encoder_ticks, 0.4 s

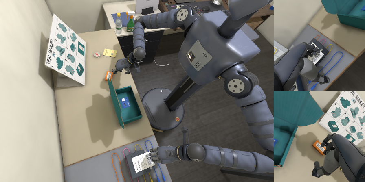R joints 36 49 -58 127 19 -94 82, 459 -210 931, 0 1 -100, 94 -35 0, 33, tips 15 14 109, 15 81 110, 6 43 74, -10 40 66, -22 39 59. L joints 18 81 -39 119 60 -42 20, 452 342 942, -1 1 -100, -93 37 1, 83, tips 15 2 125, 21 -96 125, 4 -96 125, -12 -97 122, -27 -97 106. Torso joints 771. Base. Camera 669 267 1747, -28 -35 -90, -90 42 12
2454,2602,1388,3490,2266,974,2977,33,15,14,109,15,81,110,6,43,74,-10,40,66,-22,39,59,2256,2968,1609,3397,2729,1567,2276,83,15,2,125,21,-96,125,4,-96,125,-12,-97,122,-27,-97,106,771,0,0,2048

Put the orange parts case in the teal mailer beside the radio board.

2454,2632,1430,3389,2292,1027,2986,41,15,8,119,15,86,120,6,44,73,-10,40,66,-21,39,59,2256,2967,1609,3396,2729,1567,2275,83,15,3,125,21,-96,125,4,-96,125,-12,-97,122,-27,-97,106,771,0,0,2048
